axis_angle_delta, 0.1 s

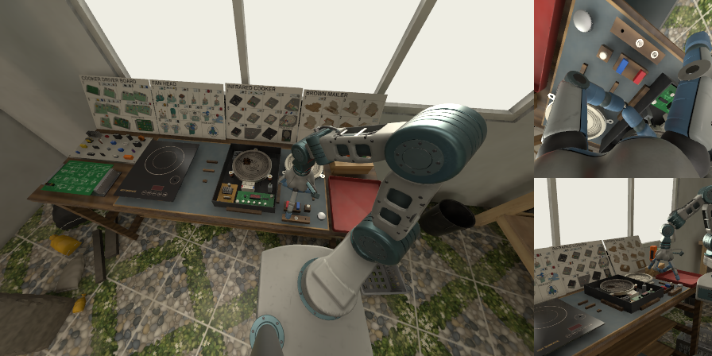R 399 68 115, 4 0 -100, 28 96 1, 4, tips 0 -11 127, 117 0 143, 0 12 127, -117 0 143. Base. Head 3 55. Camera 12 167 761, 57 3 -82, 5 -100 0

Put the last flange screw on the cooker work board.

position: -3.8 -3.2 -0.8; rotation: -0.17 -0.30 -0.94 2.7; gripper: 0.2; thumb: 0.0 0.1 -0.1; index: 0.0 0.0 0.0; middle: 0.0 -0.1 -0.1; ring: 0.0 0.0 0.0
head: -0.1 -0.1
